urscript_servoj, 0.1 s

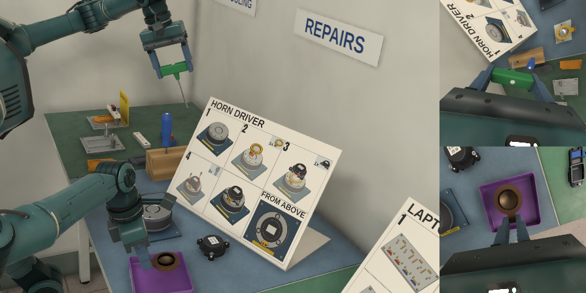R joints 49 72 -66 128 -123 75 55, 393 -285 62, 29 1 -96, 3 -100 0, 15. L joints 102 38 -75 98 87 -99 128, 511 150 337, 34 -6 -94, -87 36 -34, 75. Torso joints 384. Base. Camera 293 -1089 707, 25 87 -42, 97 -24 9
servoj([0.8542, 1.2542, -1.1467, 2.2322, -2.1403, 1.3114, 0.9531]) # right
rq_move(220) # right
servoj([1.7862, 0.6569, -1.3015, 1.7058, 1.5179, -1.7194, 2.2341]) # left
rq_move(80) # left
set_torso([0.384])
set_base([0.000, 0.000, 0.0000])

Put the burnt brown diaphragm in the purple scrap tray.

servoj([0.8466, 1.2503, -1.1515, 2.2275, -2.1511, 1.3047, 0.9559]) # right
rq_move(255) # right
rq_move(103) # left
